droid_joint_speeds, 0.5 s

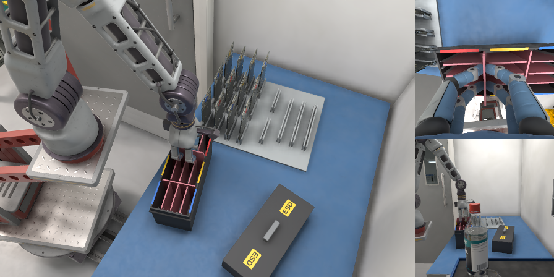R joints 3 12 139 -1 29 94, 638 -22 132, 1 -1 -100, -10 -100 1, 0, tips 18 -7 146, 18 7 146, -18 7 146, -18 -6 146. Torso joints 384. Base. Camera 763 -469 916, -8 54 -84, 99 14 0

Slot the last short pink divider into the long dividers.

[0.00, 0.00, 0.00, 0.00, -0.01, 0.00, 0.99, 0.000, -0.028, 0.011, 0.000, 0.042, 0.018, 0.000, 0.040, 0.019, 0.000, -0.042, 0.017, 0.000, 0.000, 0.000, 0.000]
